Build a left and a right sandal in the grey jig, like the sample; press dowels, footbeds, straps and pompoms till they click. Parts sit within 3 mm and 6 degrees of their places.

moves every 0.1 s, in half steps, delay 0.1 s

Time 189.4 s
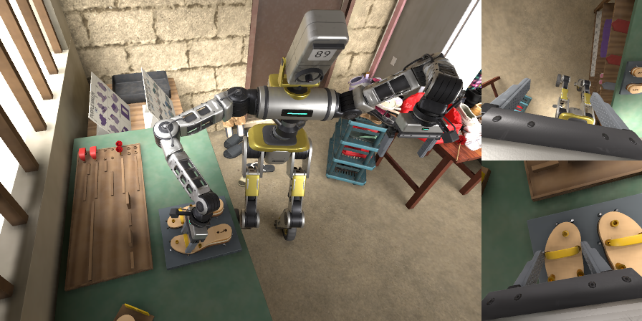C546 R468739377464592488469500595069e448671441 L625642400500600500400500495110e657607461

R495456502
R486448509
R459456526
R431470541501500503500
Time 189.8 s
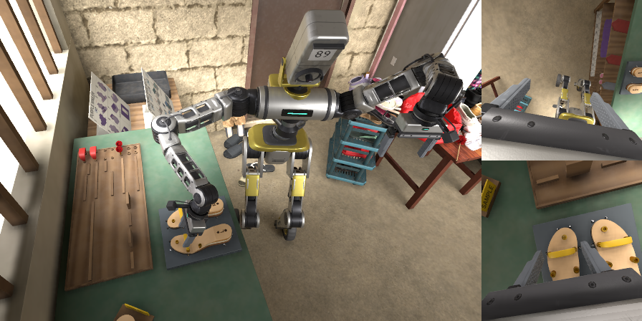C546 R465730378464592488469500595069e446668443 L625642400500600500400500495110e657607461

R416484553500500504500
R412492558497500505500
R411498560
R410502561500500504500
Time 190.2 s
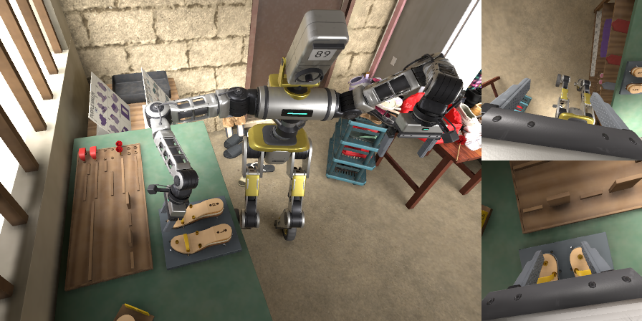C546 R446726390461591487469500595069e438666459 L625642400500600500400500495110e657607461

R411504562500500504500
R412504565500500504500
R414502566497500505500
R416502567497502505500
